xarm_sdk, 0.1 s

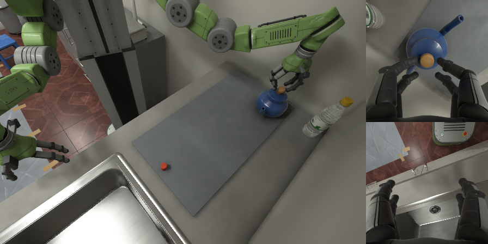R 431 -307 85, 0 0 -100, 0 100 0, 126, tips 18 -74 147, 18 74 147, -18 74 147, -18 -74 147. L 475 625 146, 0 0 -100, -51 -86 0, 37, tips 18 27 146, 18 -26 146, -18 -26 147, -18 26 147. Base. Camera 790 4 652, -49 27 -83, 40 91 5
right.set_servo_cartesian([430.6, -307.0, 85.4, -180.0, -0.1, -180.0])
right.set_gripper_position(850)
right.move_thumb(18.5, -73.8, 146.7)
right.move_index(18.4, 73.7, 146.7)
right.move_middle(-18.4, 73.7, 146.7)
right.move_ring(-18.4, -73.7, 146.7)
left.set_servo_cartesian([474.8, 624.7, 146.0, 180.0, 0.0, -30.6])
left.set_gripper_position(251)
left.move_thumb(18.3, 26.8, 146.3)
left.move_index(18.4, -26.4, 146.2)
left.move_middle(-18.4, -26.3, 146.7)
left.move_ring(-18.4, 26.3, 146.7)
base.move(0.0, 0.0, 0.0)

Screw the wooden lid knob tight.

right.set_servo_cartesian([430.7, -306.9, 85.4, -180.0, -0.1, -180.0])
left.set_servo_cartesian([472.1, 617.1, 146.5, 179.9, 0.1, -4.1])
left.set_gripper_position(249)
left.move_thumb(18.3, 26.7, 146.2)
left.move_index(18.4, -26.3, 146.2)
left.move_middle(-18.4, -26.4, 146.1)
left.move_ring(-18.4, 26.4, 146.1)
base.move(0.0, -0.1, 0.0)
